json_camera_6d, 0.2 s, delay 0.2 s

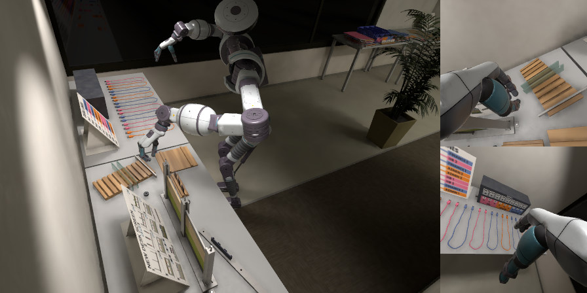R -412 -668 2046, -8 77 63, -100 -3 -9, 119, tips 21 -14 152, 30 130 154, 6 130 155. L -366 46 1397, -4 76 65, 75 -40 52, 12, tips 21 -42 153, 30 -74 155, 5 -74 154. Base. Camera 1150, 8 -77 -63
{"right": {"position": [-0.412, -0.668, 2.046], "rotation": [0.046, 0.633, -0.772, -0.996, -0.033, -0.087], "gripper": 0.119, "thumb": [0.021, -0.014, 0.152], "index": [0.030, 0.130, 0.154], "middle": [0.006, 0.130, 0.155]}, "left": {"position": [-0.366, 0.046, 1.397], "rotation": [-0.657, -0.514, 0.552, 0.753, -0.404, 0.520], "gripper": 0.012, "thumb": [0.021, -0.042, 0.153], "index": [0.030, -0.074, 0.155], "middle": [0.005, -0.074, 0.154]}, "base": [0.000, 0.000, 0.000]}

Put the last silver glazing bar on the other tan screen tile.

{"right": {"position": [-0.412, -0.668, 2.046], "rotation": [0.047, 0.632, -0.774, -0.996, -0.034, -0.088], "gripper": 0.119, "thumb": [0.021, -0.013, 0.152], "index": [0.030, 0.130, 0.154], "middle": [0.006, 0.130, 0.155]}, "left": {"position": [-0.414, 0.058, 1.493], "rotation": [-0.685, -0.503, 0.527, 0.727, -0.424, 0.540], "gripper": 0.012, "thumb": [0.022, -0.042, 0.153], "index": [0.030, -0.074, 0.155], "middle": [0.005, -0.073, 0.154]}, "base": [0.000, 0.000, 0.000]}
